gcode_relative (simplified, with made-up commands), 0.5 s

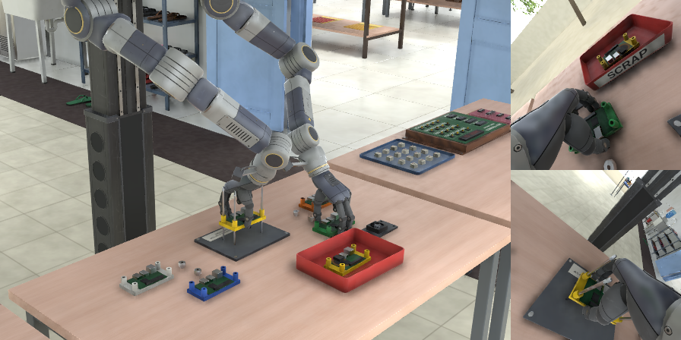R 384 -19 863, 0 0 -100, -100 0 0, 50, tips 16 13 124, 24 78 125, 6 78 125, -10 43 56, -22 42 51. L 511 202 815, 0 0 -100, -100 -2 0, 62, tips 15 -8 125, 24 -86 125, 7 -85 125, -10 -40 66, -21 -39 59. Base. Camera 1613 -1261 1686, -64 68 -37, 72 69 1

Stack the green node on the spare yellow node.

T1 G91 G1 X0.1 Y-0.1 Z-37.3 A0.0 B0.0 C0.0 S35.3
T2 G91 G1 X0.0 Y0.0 Z0.0 A0.0 B0.0 C0.0 S62.8
T2 M100 (thumb) 1.3 0.1 0.0
T2 M100 (middle) 0.5 -1.0 1.1
